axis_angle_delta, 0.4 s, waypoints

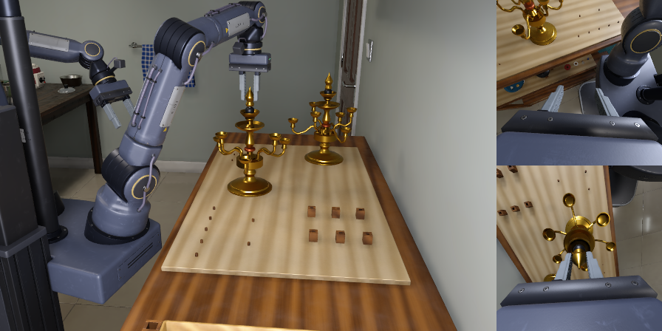R 407 -384 301, 0 0 -100, -9 100 0, 27. L 289 -37 222, -13 -56 -82, -97 24 0, 60. Base. Camera -794 -830 581, 87 33 -36, 35 -94 0

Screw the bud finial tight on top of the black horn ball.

right position: 0.1 0.0 -0.2; rotation: 0.39 0.55 0.74 0.1; gripper: 4.2
left position: 0.1 0.0 0.0
base: 0.0 0.0 0.0
